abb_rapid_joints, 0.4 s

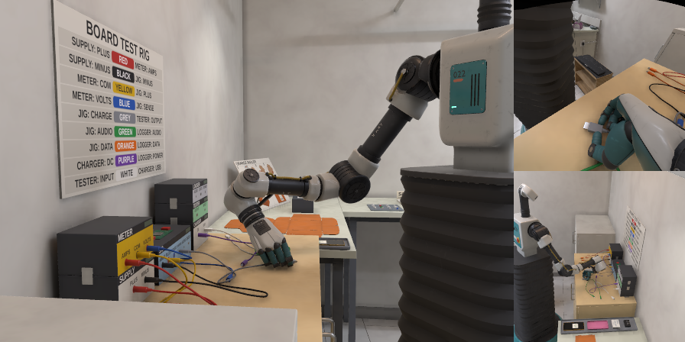R joints 14 29 81 71 -112 -65, 334 -307 865, -43 7 -90, 17 99 0, 6, tips 19 30 105, 19 58 107, 7 44 73, -10 40 65, -21 39 59. Torso joints 449. Base. Camera 892 623 1198, -45 -89 -8, -89 45 -1
MoveAbsJ [14.2,29.0,81.5,71.0,-111.7,-64.7], vmax, fine, tool0;
g_MoveTo 5.9;
Set_thumb [18.6,29.7,105.5];
Set_index [18.5,57.7,106.8];
Set_middle [6.7,43.7,73.2];
Set_ring [-9.7,40.4,65.4];
Set_little [-21.1,38.9,59.1];
Set_torso [449.2];
Set_base [0.0,0.0,0.0];

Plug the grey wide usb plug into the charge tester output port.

MoveAbsJ [13.8,29.1,81.4,70.9,-111.4,-65.0], vmax, fine, tool0;
g_MoveTo 0.0;
Set_thumb [18.3,38.2,102.7];
Set_index [20.5,49.1,103.2];
Set_middle [6.7,43.7,68.9];
Set_ring [-9.7,40.4,60.8];
Set_little [-20.2,40.0,54.9];
Set_base [0.1,-0.2,0.0];
